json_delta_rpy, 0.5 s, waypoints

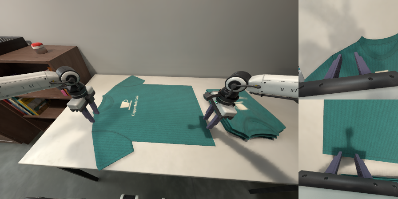R 469 -285 48, 0 0 -100, 100 0 0, 46. L 463 339 47, 0 0 -100, 100 0 0, 45. Base. Camera 152 6 508, 71 5 -70, 7 -100 0

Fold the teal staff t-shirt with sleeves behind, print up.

{"right": {"position": {"x": -0.1, "y": -0.5, "z": -31.8}}, "left": {"position": {"x": -1.3, "y": 2.5, "z": -32.1}}, "base": {"forward": -0.3, "left": 0.0, "turn_left": 0.0}}
